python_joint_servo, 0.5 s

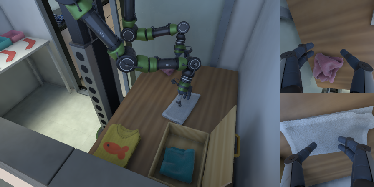R joints -34 21 63 -28 -109 -47, 493 4 53, 4 4 -100, 19 98 4, 55, tips 0 -37 146, 12 36 147, -12 36 147. L joints 19 -13 115 27 -109 61, 385 295 115, 19 20 -96, -23 -94 -24, 70, tips 0 44 145, 12 -43 147, -12 -43 147. Torso joints 746. Base. Camera 659 -713 813, -39 61 -69, 87 48 -7
right.servo_j([-0.602, 0.362, 1.106, -0.494, -1.908, -0.825])
right.gripper.move(0.055)
right.move_thumb(0.000, -0.037, 0.146)
right.move_index(0.012, 0.036, 0.147)
right.move_middle(-0.012, 0.036, 0.147)
left.servo_j([0.333, -0.231, 2.003, 0.469, -1.899, 1.062])
left.gripper.move(0.070)
left.move_thumb(0.000, 0.044, 0.145)
left.move_index(0.012, -0.043, 0.147)
left.move_middle(-0.012, -0.043, 0.147)
torso.move(0.746)
base.move(0.000, 0.000, 0.000)

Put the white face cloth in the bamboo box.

right.servo_j([-0.609, 0.421, 0.948, -0.510, -1.832, -0.849])
right.gripper.move(0.057)
left.servo_j([0.357, -0.221, 1.999, 0.483, -1.910, 1.092])
left.gripper.move(0.071)
left.move_thumb(0.000, 0.045, 0.145)
